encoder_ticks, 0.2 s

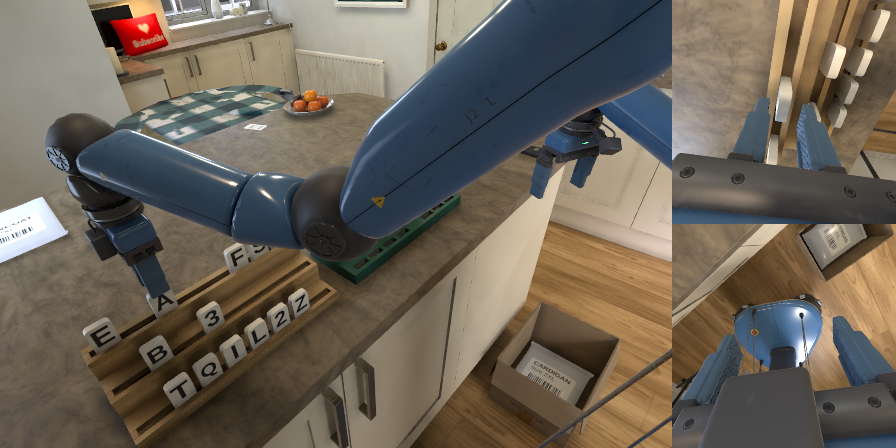R joints -15 5 111 0 -113 15, 446 -120 116, 4 1 -100, 0 -100 -1, 94. L joints 54 38 69 0 -107 62, 418 673 165, 0 0 -100, -90 -44 0, 30. Torso joints 838. Base. Camera -85 509 549, 79 -21 -57, -31 -95 -8
1882,2100,3314,2049,759,2214,94,2658,2486,2828,2050,829,2756,30,838,0,0,2048

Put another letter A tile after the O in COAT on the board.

1882,2100,3314,2049,759,2214,94,2659,2478,2800,2051,865,2756,30,838,0,0,2048
